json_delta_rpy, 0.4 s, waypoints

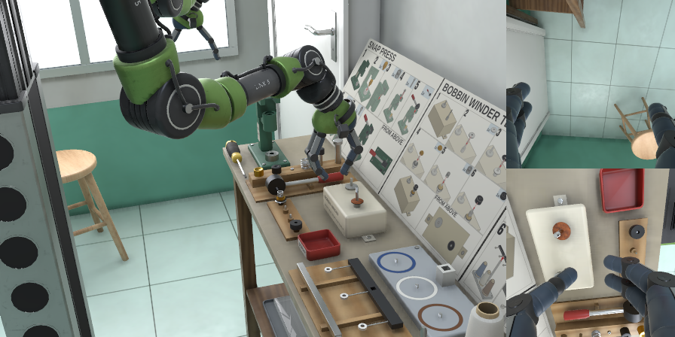R 493 42 128, -2 0 -100, -100 0 2, 29, tips 0 -24 146, 12 23 147, -12 23 147. L 284 730 223, 0 0 -100, -100 0 0, 126, tips 0 75 145, 12 -74 147, -12 -74 147. Base. Camera 123 -1092 689, 16 89 -42, 98 -20 -6

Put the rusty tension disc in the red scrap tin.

{"right": {"position": {"x": 38.4, "y": -43.0, "z": -15.3}, "rotation": {"roll": -0.2, "pitch": -0.3, "yaw": 0.0}, "thumb": {"thumb_x": 0.0, "thumb_y": -0.5, "thumb_z": 0.0}, "index": {"index_x": 0.0, "index_y": 0.5, "index_z": 0.3}, "middle": {"middle_x": 0.0, "middle_y": -0.6, "middle_z": 0.0}}, "left": {"position": {"x": -0.1, "y": 0.1, "z": -0.1}}, "base": {"forward": 0.1, "left": 0.0, "turn_left": 0.0}}
